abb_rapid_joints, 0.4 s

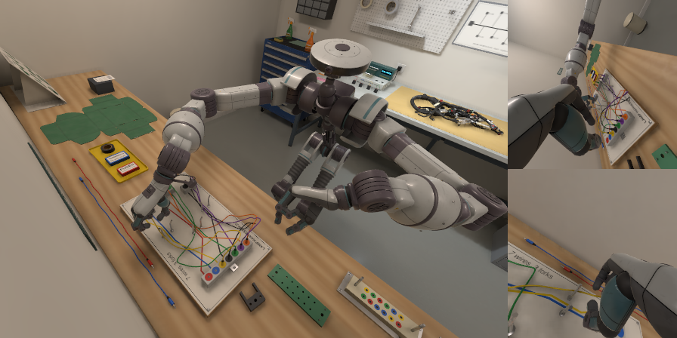R joints 117 29 -82 74 -125 67 -130, 983 -114 63, 3 0 -100, 100 -1 3, 12, tips 24 35 133, 26 81 135, 9 54 93. L joints 115 69 -68 110 108 -51 -63, 752 253 225, 60 -10 -79, 0 99 -13, 10, tips 22 -36 153, 23 -79 155, 9 -54 93. Torso joints 353. Base. Camera 1136 402 777, -59 -45 -67, -68 73 11
T_ROB_R: MoveAbsJ [117.0,29.5,-82.1,74.4,-125.1,66.7,-130.1], vmax, fine, tool0;
T_ROB_R: g_MoveTo 12.0;
T_ROB_R: Set_thumb [24.0,35.2,133.4];
T_ROB_R: Set_index [25.8,81.3,135.3];
T_ROB_R: Set_middle [8.9,54.0,93.1];
T_ROB_L: MoveAbsJ [115.1,68.7,-67.8,109.9,107.5,-50.8,-63.3], vmax, fine, tool0;
T_ROB_L: g_MoveTo 10.1;
T_ROB_L: Set_thumb [21.7,-36.2,153.3];
T_ROB_L: Set_index [23.2,-79.3,154.8];
T_ROB_L: Set_middle [8.9,-54.0,93.0];
Set_torso [352.9];
Set_base [0.0,0.0,0.0];

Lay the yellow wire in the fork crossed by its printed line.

T_ROB_R: MoveAbsJ [116.7,29.5,-82.2,74.3,-125.4,66.3,-129.9], vmax, fine, tool0;
T_ROB_R: g_MoveTo 5.2;
T_ROB_R: Set_thumb [24.0,40.2,133.4];
T_ROB_R: Set_index [26.8,76.3,135.3];
T_ROB_R: Set_middle [8.9,54.0,93.2];
T_ROB_L: g_MoveTo 10.4;
T_ROB_L: Set_thumb [22.1,-35.9,152.9];
T_ROB_L: Set_index [23.1,-79.2,154.8];
T_ROB_L: Set_middle [8.9,-54.1,93.1];
Set_base [0.0,-0.2,0.0];
